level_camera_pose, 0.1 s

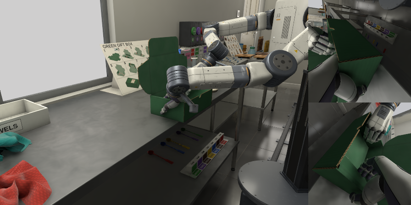R 170 294 995, -29 89 35, -69 6 -72, 52, tips 15 14 124, 21 84 125, 4 79 125, -12 79 122, -27 78 109. L 43 327 826, -55 74 39, -66 -10 -74, 3, tips 14 -27 123, 21 -46 124, 3 -45 124, -12 -52 120, -27 -49 109. Base. Camera 348, -1 33 94, 100 2 0
R542573499471589535431506428052t500500500i500500500m500500500r500500500l500500500 L511582456445574539434490426003t500500500i500500500m500500500r500500500l500500500 B500500500

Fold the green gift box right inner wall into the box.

R542575499472588538432510427048t500503500m500501500r500495500l500494500 L511583456445574539434489426000t504470488i498518491m502508495
